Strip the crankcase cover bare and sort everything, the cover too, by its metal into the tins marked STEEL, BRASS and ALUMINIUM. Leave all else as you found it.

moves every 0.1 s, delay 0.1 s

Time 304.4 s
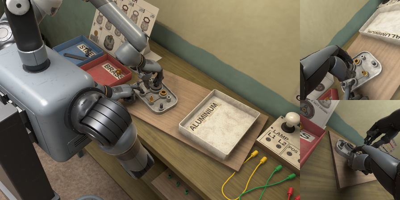C546 R483742476535593514586462536000t536577595i530612618m506540565r487537559e493718385 L506718475501600501415501447025t517473624i525432625m506433625r487460566e427616502

Ri500496503 L499519493499508501500
L500512499499503500500
Ri500496503
Ri500495502
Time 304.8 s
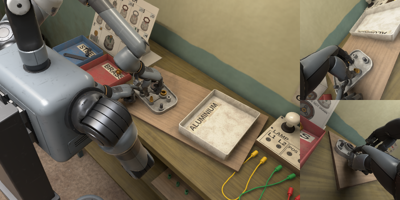C546 R483742476535593515585462536000t536577595i530611619m506540565r487537559e493718385 L506724473500600500411500454025t517473624i525432625m506433625r487460566e429619502

Ri499495503
L500501500
R500504500 L500506499
R500508500 L500512497500499500500
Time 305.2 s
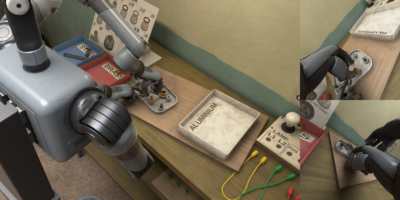C546 R483741476535592515585462535000t536577595i530612620m506540565r487537559e493718385 L506725473500600500411500454025t517473624i525432625m506433625r487460566e429620502

L501515497e509508498
Ri499492503 L501515498e508508498
R501505501 L501512500e506508499
Ri499490504 L501508501t500497500i500505500m500503500
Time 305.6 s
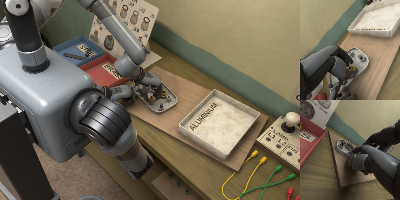C546 R483742476536592516585461535000t536577595i530614619m506540565r487537559e493718385 L506731472500600500412500453025t517473624i525432625m506433625r487460566e432624501

Ri499489504 L500504501t500495500i499507500m500505500
Li499507499m500505500
Ri499488504 Lt500496500i499507499m500505500
Ri499487504 Lt500496500i499506500m500505500
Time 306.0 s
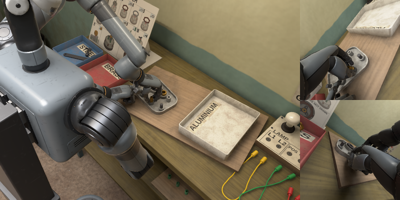C546 R483742476536592516585460535000t536577595i530614619m506540565r487537559e493718385 L506732472500600500412500453013t517469624i525440624m506439625r487460566e433625501

Lt499496500m500505500
Lt499496500i500505500m500505500
Ri499486505 Lt500499500i500503500m500501500
Lt501488496i499506497m500506497r500500499
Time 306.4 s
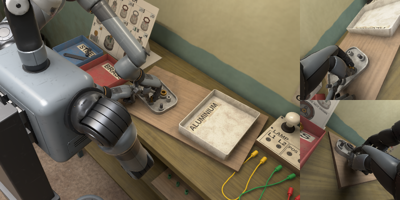C546 R483742476536592516585460535000t536577595i530613619m506540565r487537559e493718385 L506732472500600500412500453006t517466624i524445625m506442625r487460566e433624501

Ri498485505 Lt503476491i499511495m500511494r500500497
Lt503473488i499512494m500513492
Lt502479491i499508496m500511494r500500497
Ri498484505 Lt502480492m500512494r500500497
hold
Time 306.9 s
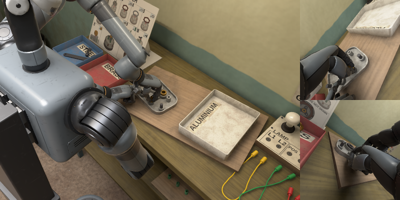C546 R483742476536592516585460535000t536577595i530613620m506540565r487537559e493718385 L506732472500600500412500453003t517464623i524447624m506442625r487460563e433625501

Ri498483505 Lr500500497
hold
Ri498482505 Li499508497r500499497
hold
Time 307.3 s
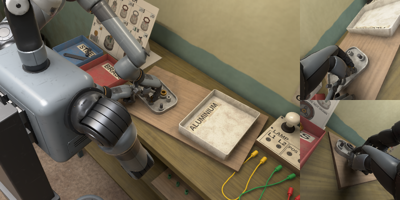C546 R483742476536592516585460535000t536577595i530613620m506540565r487537559e493718385 L506732472500600500412500453003t517464623i524447624m506442625r487460560e433625501

Ri498481505
Lr500499499
Ri498481505
Ri498480505
hold
Lt502479491m500513493r500499499
Ri498480505 Lt503476489i499510496m500515492
Ri498479505 L500499502t503473487i499511495m500516491
Lt503472487i499512495m500517491
L501497502
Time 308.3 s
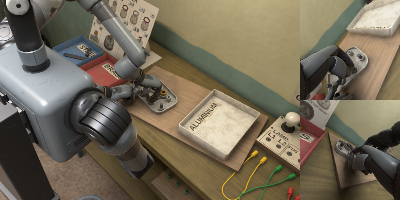C546 R483742476537592516585460535000t536577595i530611620m506540565r487537559e493718385 L506732472500600500412500453002t517463623i524447624m506442625r486457556e433625502

Ri498479505 L500496502
Ri498478505 L501495502
L501494501
L500496501t503476489i499510495m500516491
L499498501t502483493i499507497m500513493
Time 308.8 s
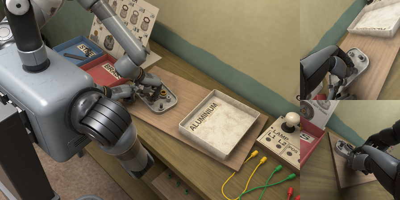C546 R483742476537592516585460535000t536577595i530611620m506540565r487537559e493718385 L506730472500600500412500453001t517462622i524447624m506442625r486457556e432623502

L499498500
Ri498478505 L500497500
L500496501
L500495501
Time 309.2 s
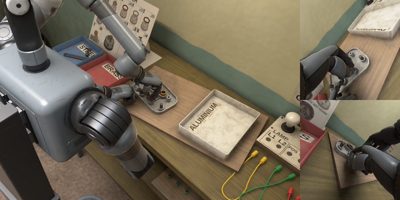C546 R483742476537591516585460535000t536577595i530611620m506540565r487537559e493718385 L506729472500600500412500453002t517462622i524447624m506442625r486457556e432623501

Ri498477505 L500495500
L500494500
L500495501
hold
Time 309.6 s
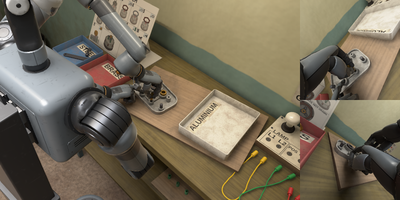C546 R483742476537591516585460535000t536577595i530611620m506540565r487537559e493718385 L506726472500600500412500453002t517462622i524447624m506442625r486457556e431621501

Lm500514492
hold
Ri498477505
L500497501
Ri498476505 L500491501
L500484502
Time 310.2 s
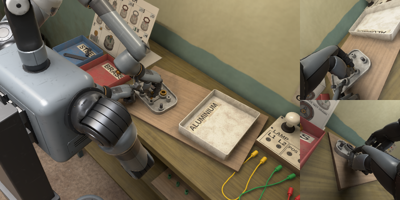C546 R483742476537591516585460535000t536577595i530611620m506540565r487537559e493718385 L506725472500600500412500453002t517462622i524447624m506442625r486457556e430620501

L500478503
L500479513500498500500
L500483531501494499500
L497488544503485497500
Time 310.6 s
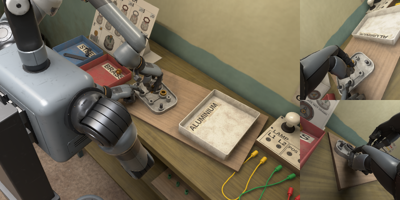C546 R483742476537591517585460535000t536577595i530610620m506540565r487537559e493718385 L507717474500600500412500452002t517462622i524447624m506442625r486457556e426615502

L493494550505472494500
L485498546507464492500t503481493m500515491e500500500
L475500537507461490500t503478491i499510496m500517490e503501499
L469501528506460488500t504475489i499511495m500518489
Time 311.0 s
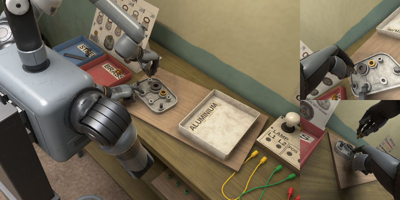C546 R483742476537591517585460534000t536577595i530610620m506540565r487537559e493718385 L502714497507599510443512419002t517463622i524447624m506442625r486457556e422614503

Ri498476505 L466502523505460487500t504474488i499512495
L465503521505460486500i499511495
L465503521504461485500m500519488
L465503521502462483500
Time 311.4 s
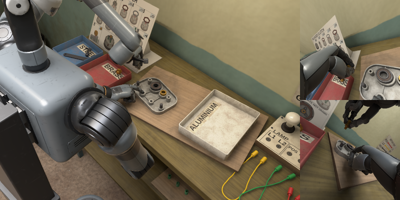C546 R483742476537591517585460534000t536577595i530610620m506540565r487537559e493718385 L488714507517596523502523403001t517462622i524447624m506442625r486457556e421619506

L464504522501462482500
L461504523500463481500
L458504526499464480500
L456508527499469482500
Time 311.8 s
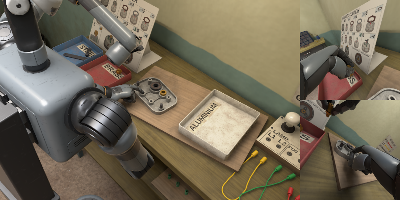C546 R483742476537591517585460535000t536577595i530610620m506540565r487537559e493718385 L472716518527589536559514421001t517462622i524447624m506442625r486457556e411624511

L456516527499478486500t502481493i499508497m500516491
L467526521499487492500t502483494i500506497m500515491
Ri498476506 L484535511499495497500e498517504
L496536504e513518502
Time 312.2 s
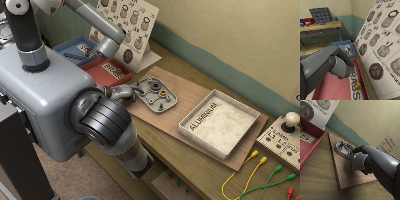C546 R483742476537591517585459534000t536577595i530610620m506540565r487537559e493718385 L456722528531585543581500441002t517463623i524447624m506442625r486457556e400628513

L501528500500500500500t503481492i499507497
L501519500t503478491i499509497m500517490
Ri498477505 L499513501t502479492i499508497
L500508500t502483494i500507498m500515491
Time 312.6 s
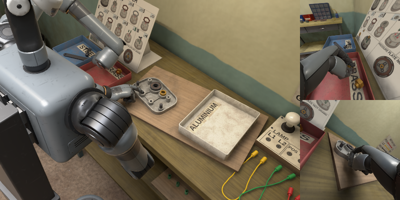C546 R483741476537591517585459534000t536577595i529609621m506540565r487537559e493718385 L455735529531585543581500442002t518462622i524447624m506442625r486457556e405635514

Ri498478504 L500504500
Lt502483493
Ri498479504
Ri498478504
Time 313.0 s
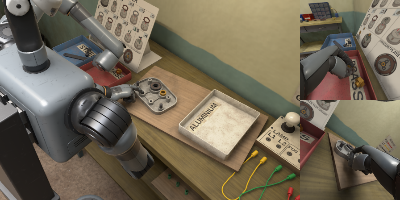C546 R483741477537591517585459534000t536577595i529609621m506540565r487537559e493718385 L455737529531585543581500442002t517463623i524447624m506442625r486457556e406636514

Lt501491497i500503499m500508496
Ri498478504 Lt500500501i500501500m500500501
Lt500501500i500499500m500499500
Ri498479504 Lt500501500i500498500m500498500
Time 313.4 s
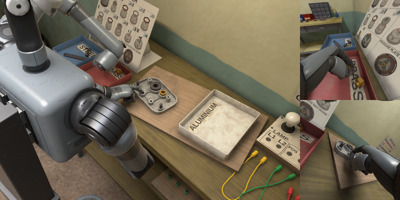C546 R483741477537591517585459534000t536577595i529609621m506540565r487537559e493718385 L455737529531585543581500442004t517465623i524446625m506441626r486457556e405636514

Lt500501499i500497499m500498499
Lt500502500i500497500m500497500
Ri498479505 Lt500508500i501488500m500492499r500502504
Lt500508501i501488501r500503506
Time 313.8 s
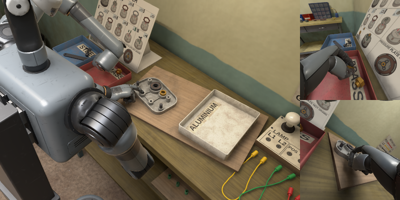C546 R483742476537591517585459535000t536577595i529610621m506540565r487537559e493718385 L455737529531585543581500442010t517467623i524443624m506438625r486457556e405636514

Lr500502507
Lm500499500r500501506
Lr500500504
hold
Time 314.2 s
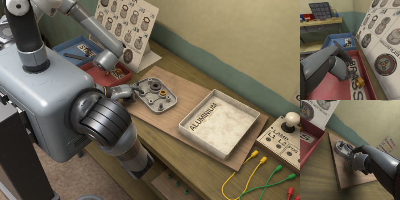C546 R483742476537591517585459535000t536577595i530610621m506540565r487537559e493718385 L455737529531585543581500442025t517474624i525432625m506432624r487460565e405636514

L500497501r500500501
L500491501r500500501
L500484501
L500478501
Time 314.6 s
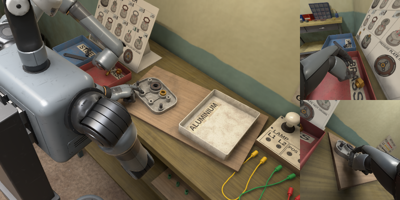C546 R483742476537591517585459535000t536577595i530610621m506540565r487537559e493718385 L455735529531585543581500442025t517474624i525432625m506432624r487460566e405635514

L504470499499503503500
L509463494498507507500
L520467486496513512500
L535481474493519517500
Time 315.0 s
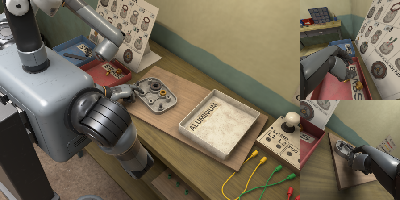C546 R483742476537591517585459534000t536577595i530610621m506540565r487537559e493718385 L458720526528588539576504436025t517474624i525432625m506432624r487460567e402625512

L545493467491524519500
L548499464489527519500
L546501465488528517500
L543501467488526514500
